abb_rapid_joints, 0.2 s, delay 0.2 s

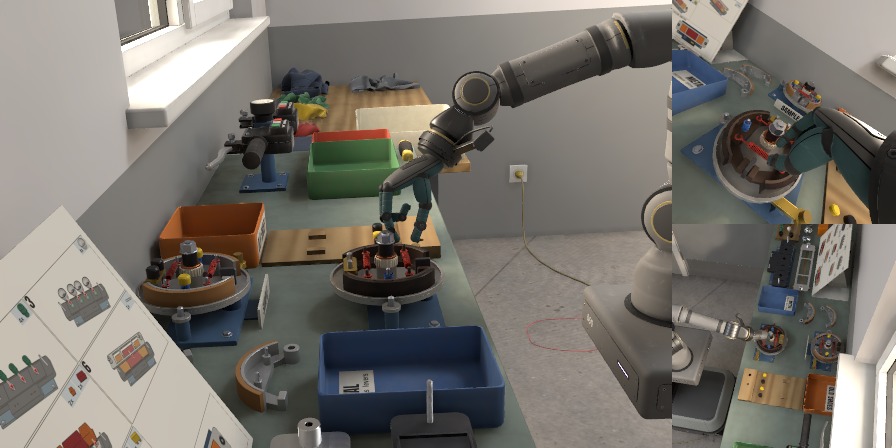R joints 40 -5 42 113 35 34 -19, 489 100 96, 3 31 -95, 100 8 5, 6, tips 13 26 105, 13 53 105, 5 37 62. Torso joints 411. Base. Camera 553 1071 463, 3 -94 -34, -100 -1 -5
MoveAbsJ [40.2,-5.4,42.0,113.1,34.7,34.4,-18.7], vmax, fine, tool0;
g_MoveTo 6.3;
Set_thumb [12.9,25.7,104.6];
Set_index [13.3,52.7,105.5];
Set_middle [5.4,36.6,62.2];
Set_torso [410.5];
Set_base [0.0,0.0,0.0];

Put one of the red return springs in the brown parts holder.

MoveAbsJ [39.3,-3.4,41.9,115.8,36.5,30.5,-21.5], vmax, fine, tool0;
g_MoveTo 6.4;
Set_thumb [13.0,25.8,104.7];
Set_index [13.4,52.7,105.4];
Set_middle [5.4,36.6,62.3];
Set_base [0.2,0.0,0.0];
